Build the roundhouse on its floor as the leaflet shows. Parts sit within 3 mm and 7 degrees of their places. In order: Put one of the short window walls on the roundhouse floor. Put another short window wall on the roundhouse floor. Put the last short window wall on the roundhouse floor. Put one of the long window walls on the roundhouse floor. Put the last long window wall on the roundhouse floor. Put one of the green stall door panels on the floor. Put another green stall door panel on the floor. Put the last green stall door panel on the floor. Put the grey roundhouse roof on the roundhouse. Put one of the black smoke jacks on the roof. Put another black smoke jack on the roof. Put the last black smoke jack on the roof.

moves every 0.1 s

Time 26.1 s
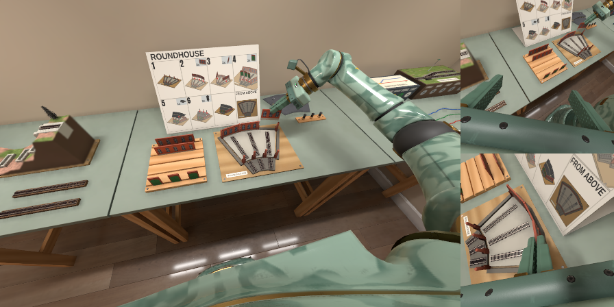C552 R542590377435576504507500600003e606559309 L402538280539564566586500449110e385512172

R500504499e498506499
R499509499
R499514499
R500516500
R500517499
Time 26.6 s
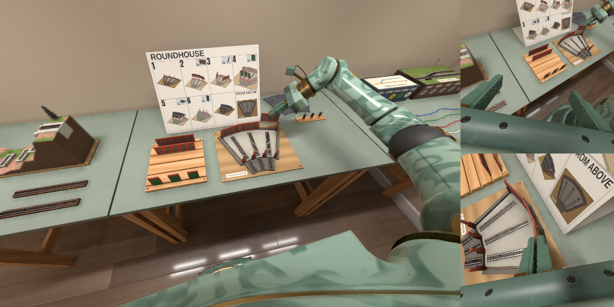C552 R542595377435576504506500600003e605562308 L402538280539564566586500449110e385512172

R500518499
R500517500
R500516500
R500512500
R500509499
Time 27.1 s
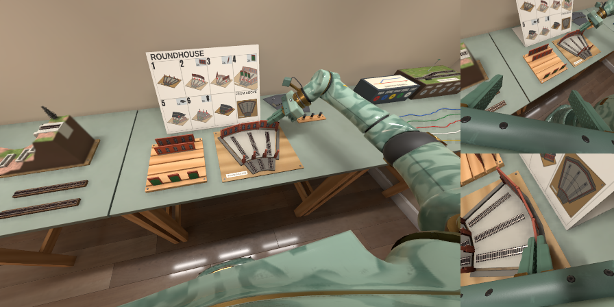C552 R542604377435576504506500600003e604565307 L402538280539564566586500449110e385512172

R501505499
hold
hold
R500500500500500500523
R500499500
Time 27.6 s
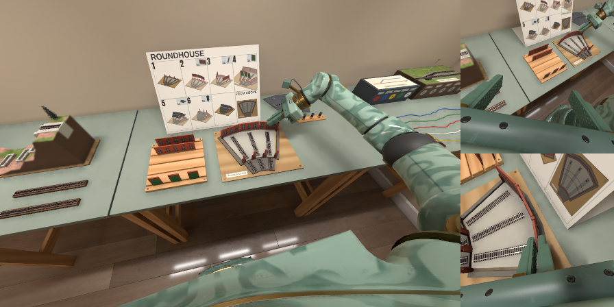C552 R542605377435576505506500600020e604566307 L402538280539564566586500449110e385512172

R500498500
R501496500
R503488499
R505479499
R498471497500499500500
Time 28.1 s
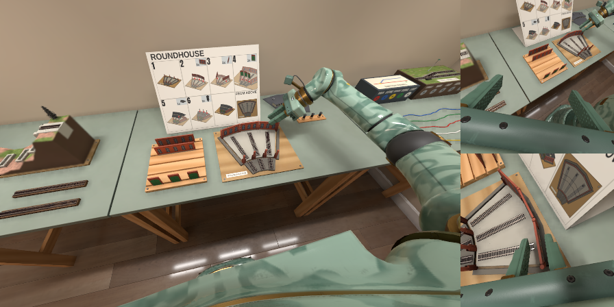C552 R543600377435576505507499600026e605564307 L402538280539564566586500449110e385512172

R487468494500498500500
R469476491500497499500
R454487489500496499500
R447494488500495499500
R446496488500495499500
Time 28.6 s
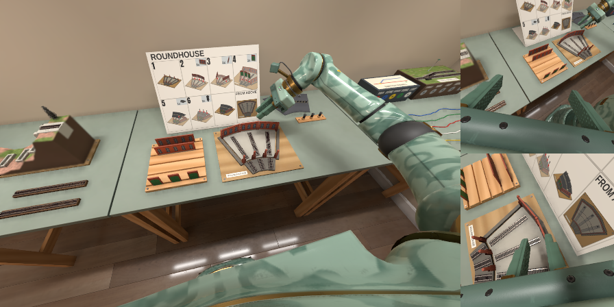C552 R526591373436577501501500600026e599562312 L402538280539564566586500449110e385512172

R447495488500496499500
R447495488500496499500e466504514
R447495488500495499500e464503514
R447495488500495499500e462500513
R447496488500496499500e461498512
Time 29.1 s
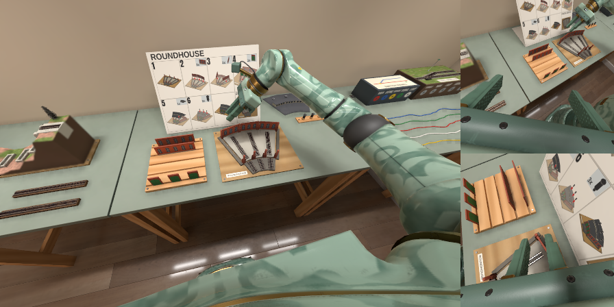C552 R501588367438578496493500600026e582563320 L402538280539564566586500449110e385512172

R447495488500496499500e459496510
R447496488500496499500e458495509
R447495488500495499500e456493507
R450496488500496499500e456492504
R454495489501496499500e458491501
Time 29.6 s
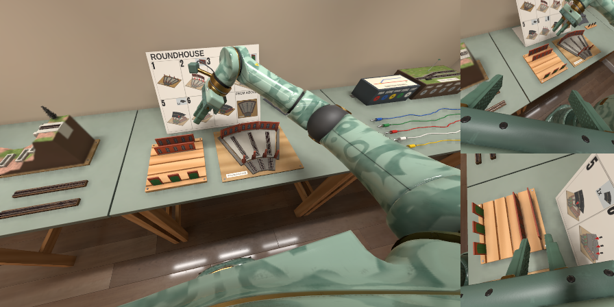C552 R470586361441580490484501599026e559559324 L402538280539564566586500449110e386512172

R463496491501497500500
R474497494500498500500
R488498498
R497499499
hold
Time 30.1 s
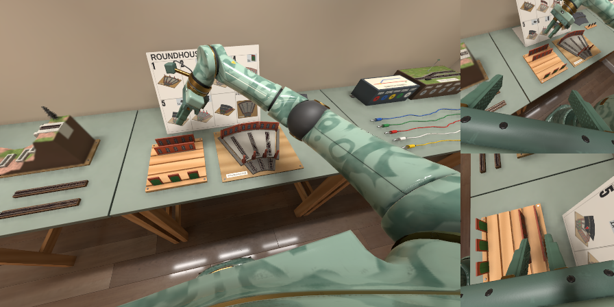C552 R458585358442580488481501598026e548557324 L402538280539564566586500449110e385512172

hold
R492510499
R484521497
R478529495
R476531495
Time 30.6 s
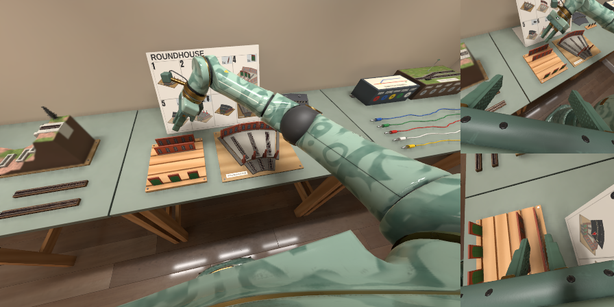C552 R453593357442580488481501598026e543559322 L402538280539564566586500449110e385512172

R480527496
R486522497
R491517498
R494513498
R497507499
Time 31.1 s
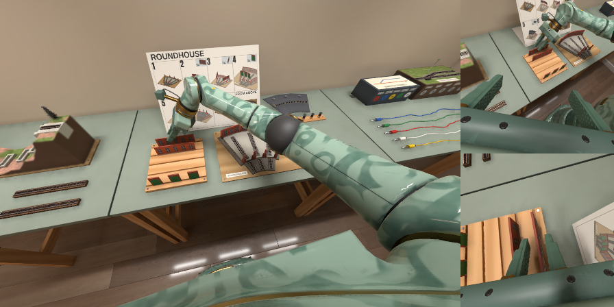C552 R445604356442580488481501598026e534562318 L402538280539564566586500449110e385512172

hold
hold
hold
hold
R500500500500500500474
hold
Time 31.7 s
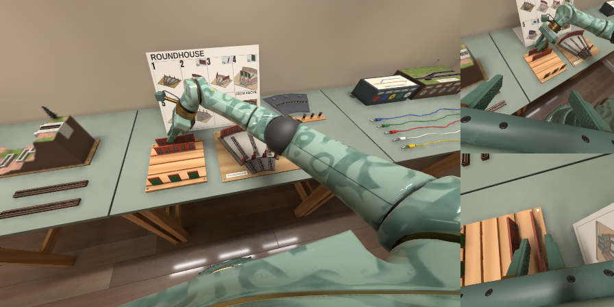C552 R445605356442580488481500598025e534563318 L402538280539564566586500449110e385512172

hold
hold
R501497499
R501488499
R501476500
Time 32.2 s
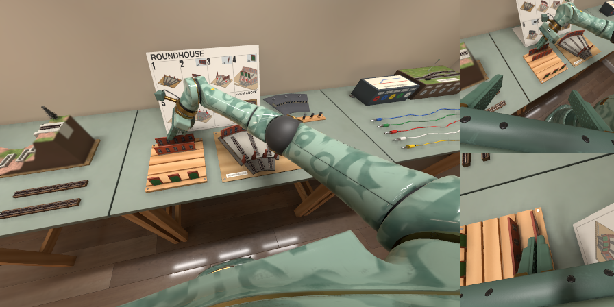C552 R445603356442580488481500598003e535562318 L402538280539564566586500449110e385512172

R500462500
R501454499
R509461499500505500500e514490508
R518474499500510500500e525503507
R525488499500514500500
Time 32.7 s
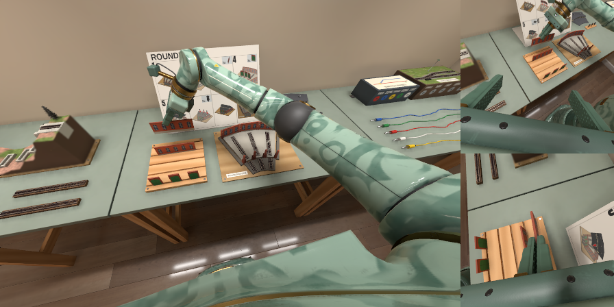C552 R449585356441580493488500599003e541556322 L402538280539564566586500449110e386512172

R528495499500517500500
R530500499500518500500
R531500499500519500500
R531501499499519500500
R531501498499519500500
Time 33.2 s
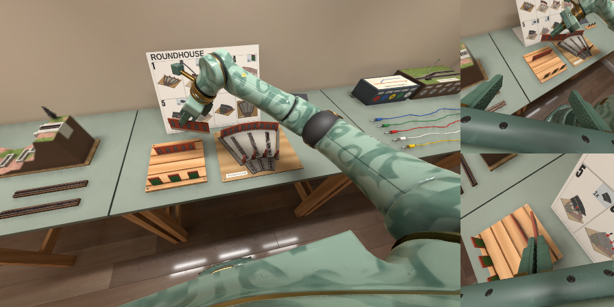C552 R464584355442580513521500598003e560563323 L402538280539564566586500449110e385512172

R531500499500518500500
R532500499500518499500
R532500498500519499500e528497498
R532501498500519500500e529492499
R532501498500519500500e529486499
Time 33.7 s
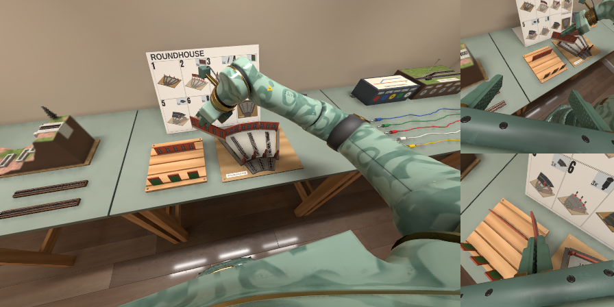C552 R481584354450580533553499585003e575564321 L402538280539564566586500449110e385512172

R532501498499518500500e527483499
R532500498499518500500e524484499
R532502498499519499500e522484499
R528504499500518499500e517484499
R523506499500516500500e513487498
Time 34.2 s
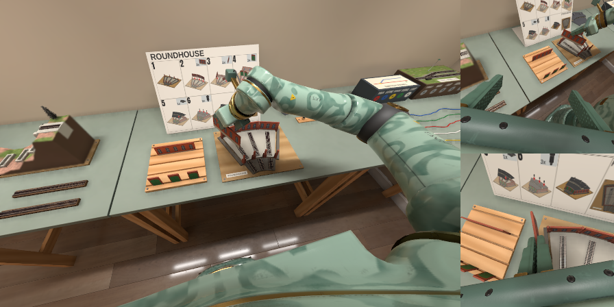C552 R497585354463580547578499562003e588555320 L402538280539564566586500449110e385512172

R516512499500510500500e510496497
R510516499
R504512499
hold
hold
